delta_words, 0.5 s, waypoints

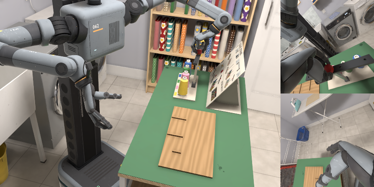R -73 623 839, 89 45 7, -27 64 -72, 96, tips 17 -13 122, 29 106 123, 6 107 125, -18 107 121. L 373 662 1508, 2 100 0, 100 -2 -3, 24, tips 17 -27 123, 25 -67 125, 6 -66 124, -13 -41 58. Base. Camera 916, 2 54 84, 100 -4 0

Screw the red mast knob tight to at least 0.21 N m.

R right 0i500500500m500500500r500500500 L left 1 near 1 tipaway 1 cw 61 close 15t501484496i499509497m500506498r500499498 B500500500
